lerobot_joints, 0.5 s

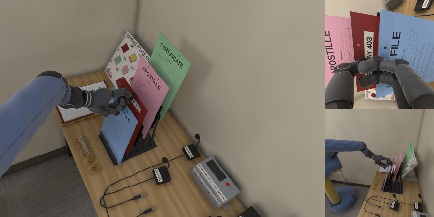R joints 44 131 -56 127 -45 -37 -26, 413 -929 294, 45 -74 -50, -26 42 -87, 0, tips 0 -17 166, 15 -25 119, -15 -25 119. Torso joints 576. Base. Camera -248 -946 1014, 67 -13 -73, -1 -98 18
{"j1.pos": 43.7, "j2.pos": 130.8, "j3.pos": -56.0, "j4.pos": 127.3, "j5.pos": -45.1, "j6.pos": -36.7, "j7.pos": -26.4, "grip.pos": 0, "thumb_x.pos": 0.0, "thumb_y.pos": -17.4, "thumb_z.pos": 166.2, "index_x.pos": 15.2, "index_y.pos": -25.5, "index_z.pos": 118.7, "middle_x.pos": -15.2, "middle_y.pos": -25.1, "middle_z.pos": 118.8, "t1.pos": 575.7, "forward.pos": 0.0, "left.pos": 0.0, "turn_left.pos": 0.0}

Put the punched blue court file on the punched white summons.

{"j1.pos": 44.6, "j2.pos": 130.5, "j3.pos": -59.0, "j4.pos": 129.1, "j5.pos": -42.2, "j6.pos": -41.1, "j7.pos": -27.4, "grip.pos": 0, "thumb_x.pos": 0.0, "thumb_y.pos": -14.9, "thumb_z.pos": 162.7, "index_x.pos": 15.2, "index_y.pos": -25.6, "index_z.pos": 118.7, "middle_x.pos": -15.2, "middle_y.pos": -24.6, "middle_z.pos": 118.7, "t1.pos": 575.7, "forward.pos": 0.0, "left.pos": 0.0, "turn_left.pos": 0.0}
